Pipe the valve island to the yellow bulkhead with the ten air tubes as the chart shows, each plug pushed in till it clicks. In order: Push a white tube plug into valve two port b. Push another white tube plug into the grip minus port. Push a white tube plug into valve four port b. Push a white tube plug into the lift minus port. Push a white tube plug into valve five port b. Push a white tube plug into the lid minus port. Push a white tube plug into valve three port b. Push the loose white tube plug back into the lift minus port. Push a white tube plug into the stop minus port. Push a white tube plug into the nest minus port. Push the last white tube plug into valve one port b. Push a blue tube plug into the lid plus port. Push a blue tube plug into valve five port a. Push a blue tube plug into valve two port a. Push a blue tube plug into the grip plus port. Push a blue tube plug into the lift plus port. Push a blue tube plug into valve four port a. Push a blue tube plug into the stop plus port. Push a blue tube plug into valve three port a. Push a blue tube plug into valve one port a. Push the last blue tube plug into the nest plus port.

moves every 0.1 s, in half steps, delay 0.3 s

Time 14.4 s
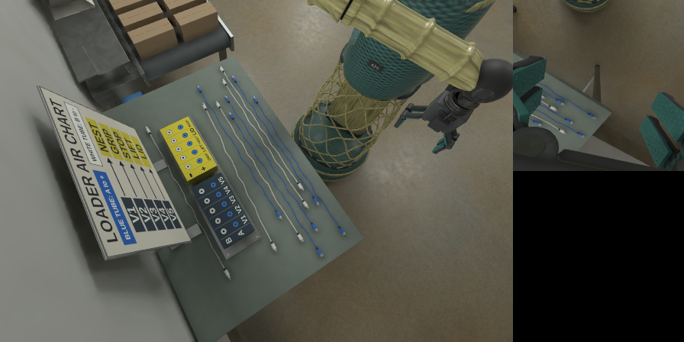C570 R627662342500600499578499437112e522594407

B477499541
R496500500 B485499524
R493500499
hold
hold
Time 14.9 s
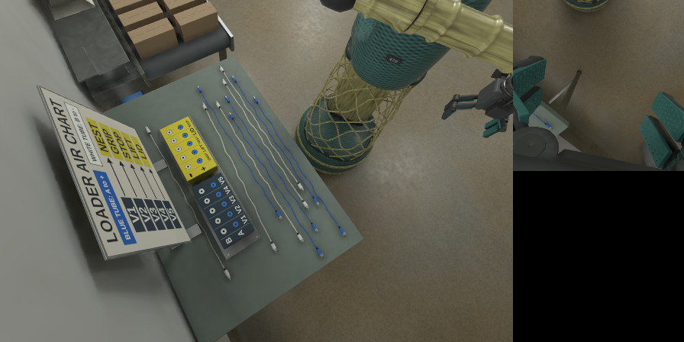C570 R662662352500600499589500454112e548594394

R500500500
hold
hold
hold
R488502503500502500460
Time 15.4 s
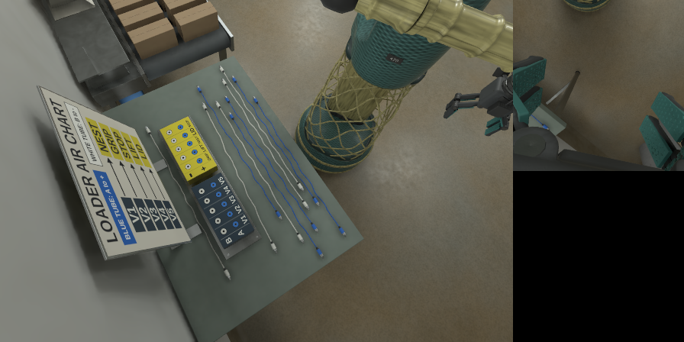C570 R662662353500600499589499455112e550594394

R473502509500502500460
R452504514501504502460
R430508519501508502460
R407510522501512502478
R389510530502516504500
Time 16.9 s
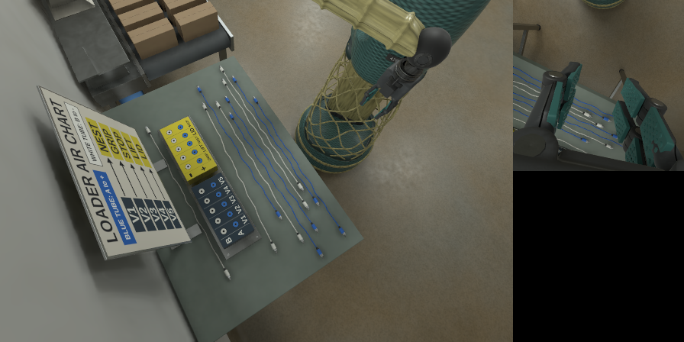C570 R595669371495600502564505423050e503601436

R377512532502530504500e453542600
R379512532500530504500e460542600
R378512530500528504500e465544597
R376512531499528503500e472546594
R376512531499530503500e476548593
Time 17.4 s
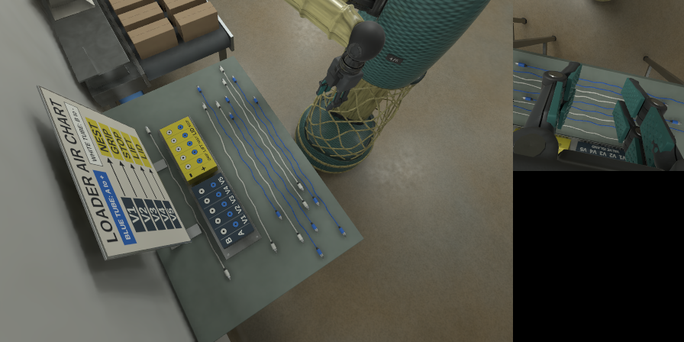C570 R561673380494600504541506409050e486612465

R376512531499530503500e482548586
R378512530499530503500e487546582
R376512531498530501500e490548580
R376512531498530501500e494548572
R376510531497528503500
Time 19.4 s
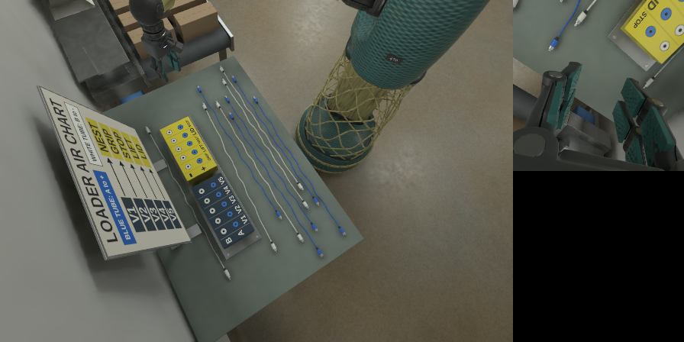C570 R424688415497600496438495422050e478648524

R427554431499522507500e486486404
R454562407497520508500
R479570398497518508500
R498576408498516505500
R509580423498514505500
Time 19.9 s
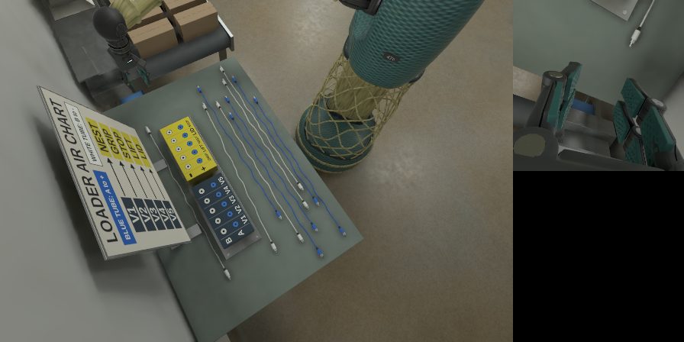C570 R395702408495600495422493437050e475644507

R515574444498510505500
R518562466500506504500
R516540482499504503500
R509524490
R505512496
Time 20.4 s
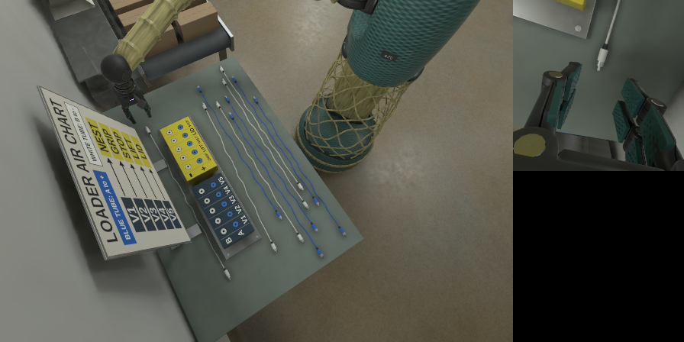C570 R393723390492600495415490448050e474646486

R502506499
hold
hold
hold
hold
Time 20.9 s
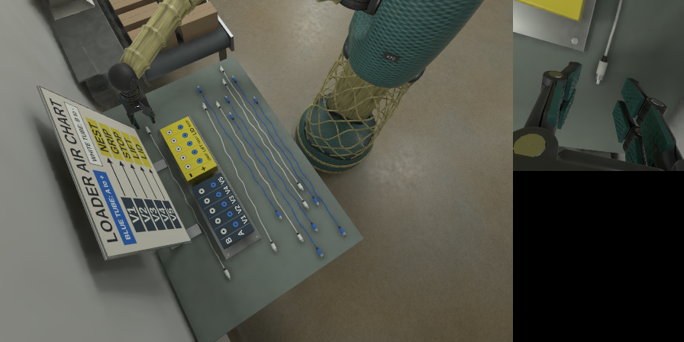C570 R395728387490599495415489449050e474648484

R497506503
R494508507
hold
hold
hold
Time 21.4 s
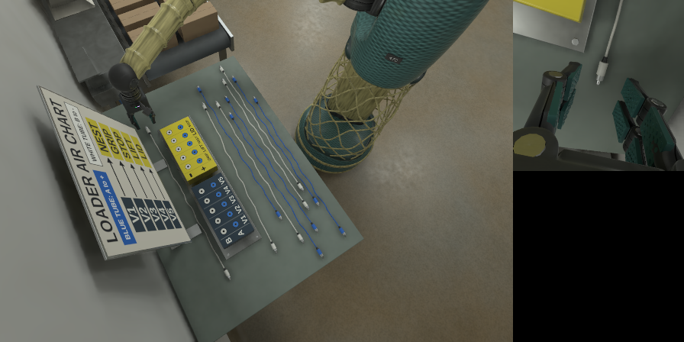C570 R395728387491599494415489449050e474650483

R500502500
R504498498500500500474
R507500491
R510506483
R515522470501498502500
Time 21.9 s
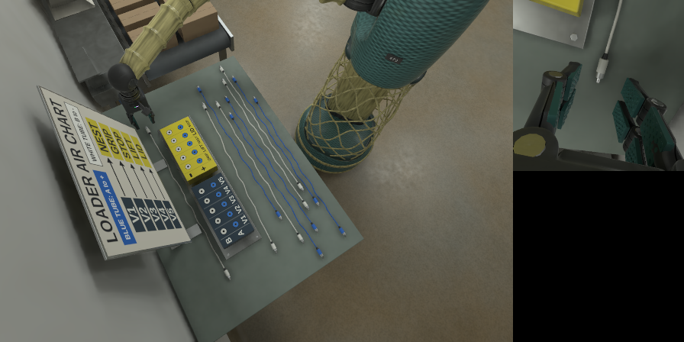C570 R394729388491599494415489449050e474650483

R519536462
R517538469500498500500
R513536484500498500500
R506528498
R503518501
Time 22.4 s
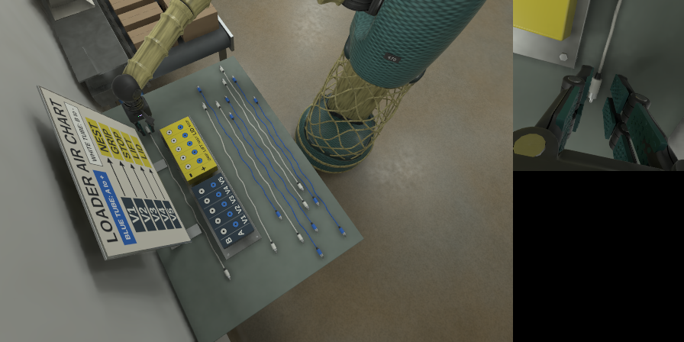C570 R396736382491599495415489448024e474651478

R503510501
hold
hold
R498502501500500500476
hold
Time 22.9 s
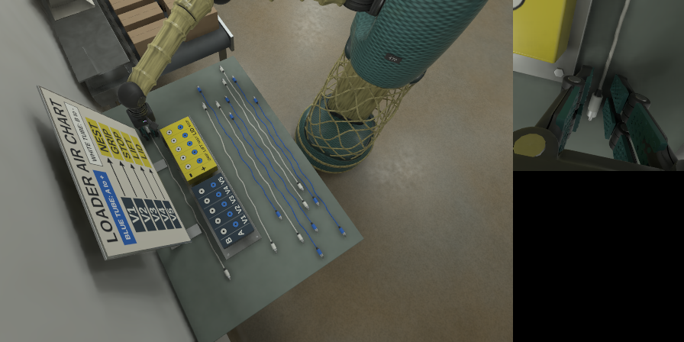C570 R397741380491599495416489448024e474654476

hold
R499502503
hold
hold
R498490505
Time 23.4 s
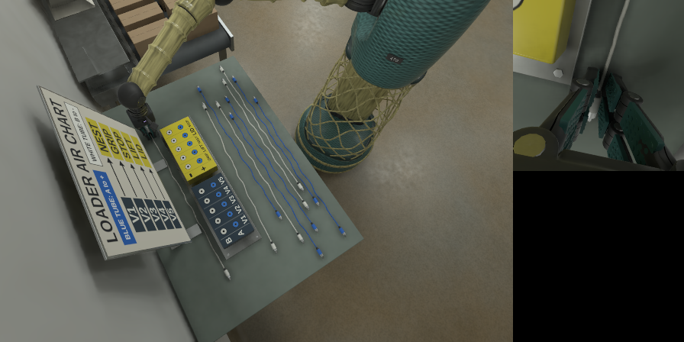C570 R397741380491599495416489448012e474655475

R496476510
R492450516498502501500
R489428524496504502500
R482408534495508504500
R475396543493512505500
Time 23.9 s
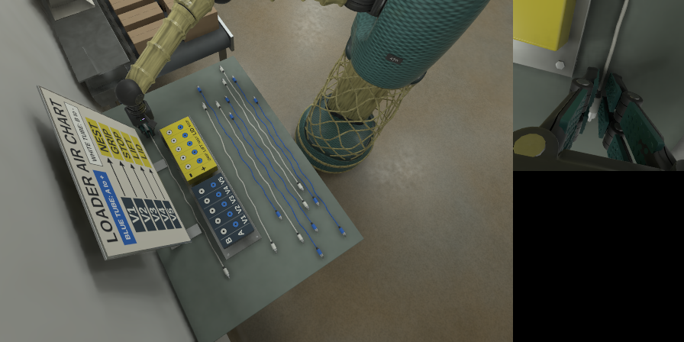C570 R396738382491599494415489448012e474654476

R468392553491514504500
R464394559489516505500
R462396564488518507500
R458398565486520508500
R462396559486520508500
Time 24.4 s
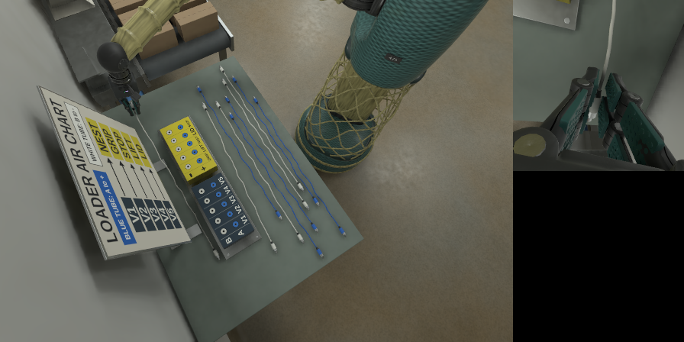C570 R388712394486598488411483458012e474646490

R468388548486522508500
R477380533485522511500e505492533
R488374523485522511500
R494372511483522511500
R500366504482522510500
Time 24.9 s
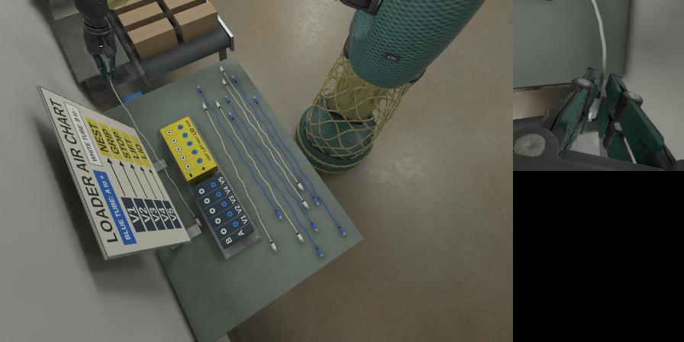C570 R376683411476595478406472479012e476641506

R503366501482520510500
R504366498481520512500
R503368501481522512500
R503366501481522512500
R500368500483522511500
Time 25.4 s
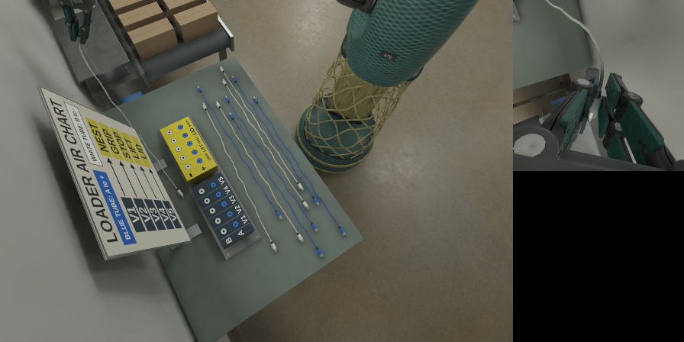C570 R371649415463587468408462504012e478635512

R500372500482520510500
R507376495481518510500
R519390483481518510500
R545446457482518508500e497512497
R567510433483518507500
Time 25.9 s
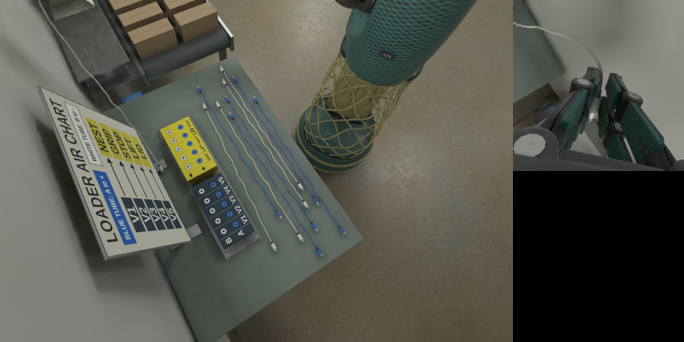C570 R370613417447576463415456530012e480624511

R566560420483516507500
R559580419483514505500
R552592424482512503500
R548594423482510503500
R545596427482510503500
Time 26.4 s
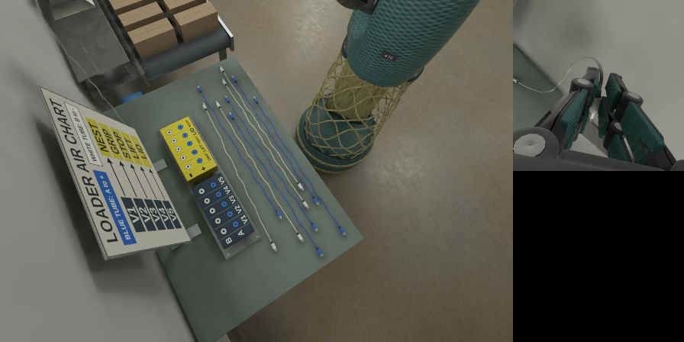C570 R385608402434565461426456551012e481624512

R545594427482512503500
R545590427482510503500
R547590426483510505500
R547590426481508506500e491524473
R547590426481508506500e491524469
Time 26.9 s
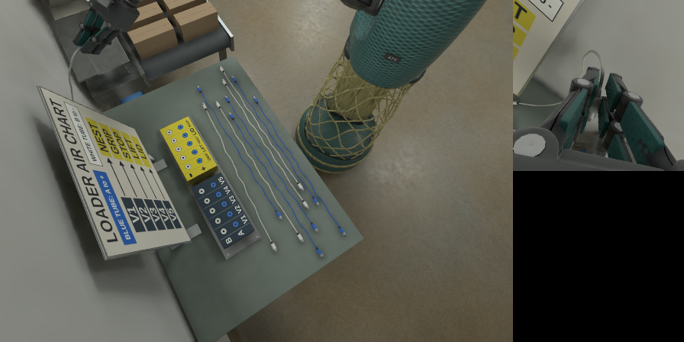C570 R400631379427554459435463567012e478632512

R548588428481506506500
R552582422481506506500
R560572416481506506500
R567566411482504508500
R569558406481504510500
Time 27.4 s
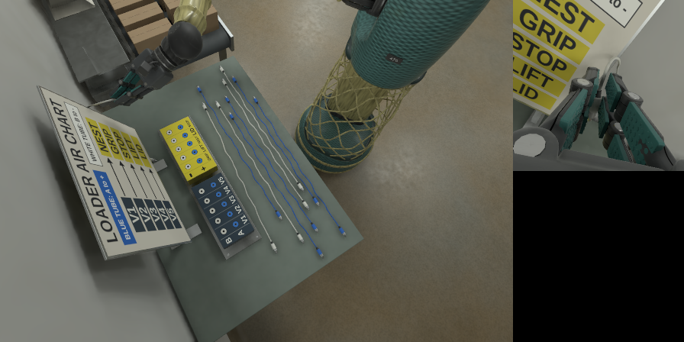C570 R414655358420542456443472577012e476637503

R570554403481504510500
R567550402481502510500
R565546403481500510500
R562546406480500509500e514530394
R564546404481500510500
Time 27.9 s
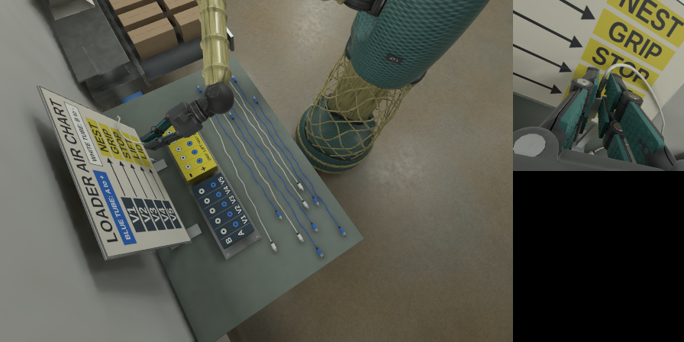C570 R432672332416527454448483584012e476638480

R568546400481500510500
R571542401482498510500
R572544404485498511500
R575548414487498510500
R586554437490498507500
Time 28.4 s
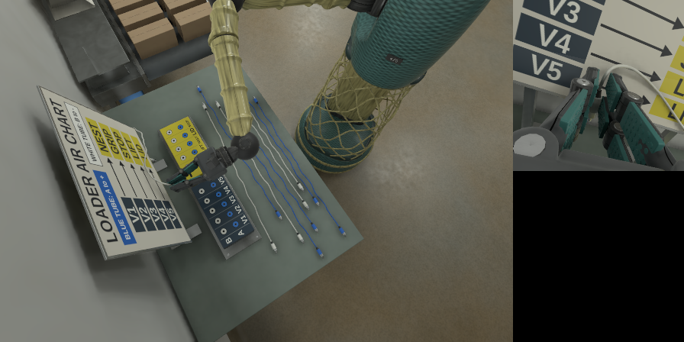C570 R449685305414511451450495586012e481645451

R594558465493498505500
R576566494
R550576509498500501500
R524570510
R510554502
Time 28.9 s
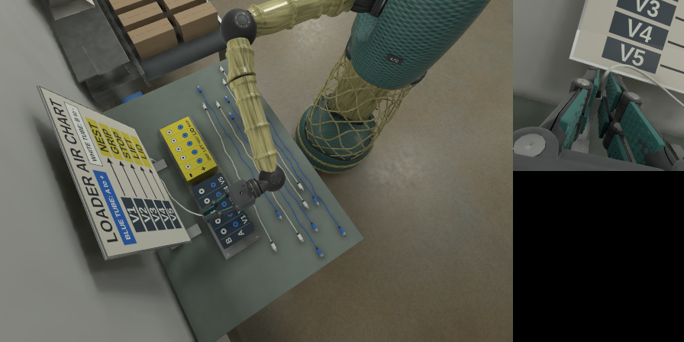C570 R471700288414500449449500586012e491655426

R503534501
R501520502
R501510502
R500504500
hold
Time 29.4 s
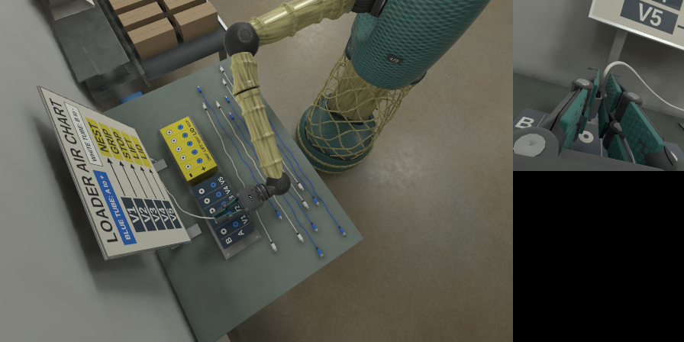C570 R476715289414500449449500586012e493663422

hold
hold
hold
R502498499
R504494498
hold
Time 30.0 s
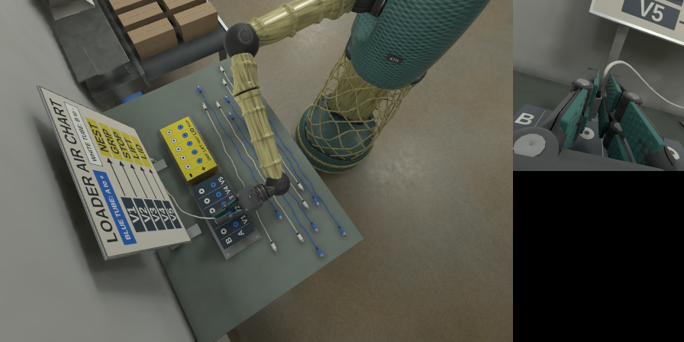C570 R476716289414500449449500586012e493664422

R502496499
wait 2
R500508504
R500518506
R500520504
R501514502
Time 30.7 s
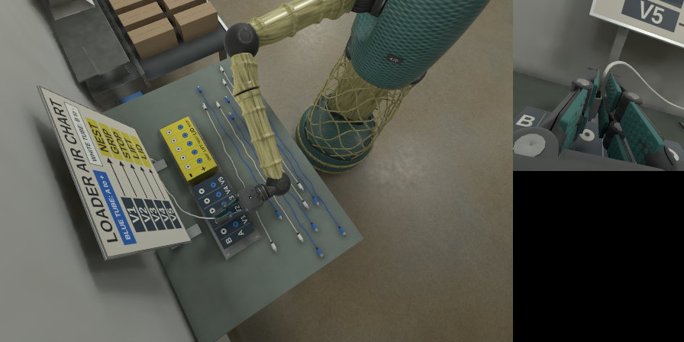C570 R476715289414500449449500586012e493664422

R501510502
R503510501
R502514499
R502518499
R502522499
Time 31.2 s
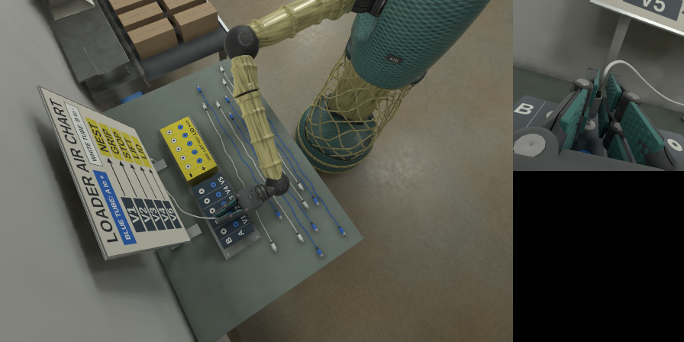C570 R476720290414500449449500586012e493666422

R500528500
R500526500
R500518500
R500506500
R500496500
